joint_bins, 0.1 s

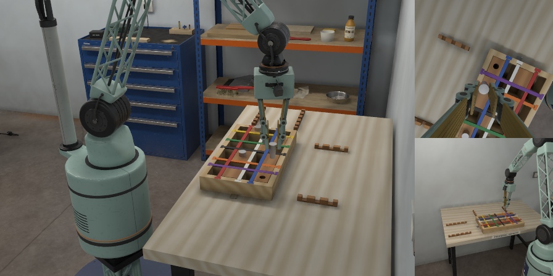R joints 62 18 120 2 42 76, 316 -522 998, 2 0 -100, -65 76 -1, 25. Torso joints 21. Base. Camera -787 -1360 1682, 62 65 -44, 71 -71 -4

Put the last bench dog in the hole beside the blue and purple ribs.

133 129 131 128 124 123 0 128 128 128 128
